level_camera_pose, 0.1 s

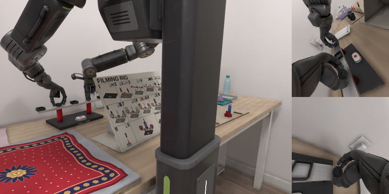R -324 244 1064, 0 100 0, -31 0 95, 34, tips 12 16 104, 20 62 106, 5 62 105, -8 33 54, -18 33 49. L -433 243 933, 0 100 0, -53 0 -85, 33, tips 12 -17 104, 20 -63 106, 5 -62 106, -8 -34 53, -18 -33 47. Base. Camera 356, 0 22 98, 100 -1 0
R419561516500600500469500595034t500500500i500500500m500500500r500500500l500500500 L392561483500600500447500415033t500500500i500500500m500500500r500500500l500500500 B500500500

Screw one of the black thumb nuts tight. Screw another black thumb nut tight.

R419561516500600500439500579033i500501500r500500501l500500501 L392561483499600499479499402033r500500502l500500502
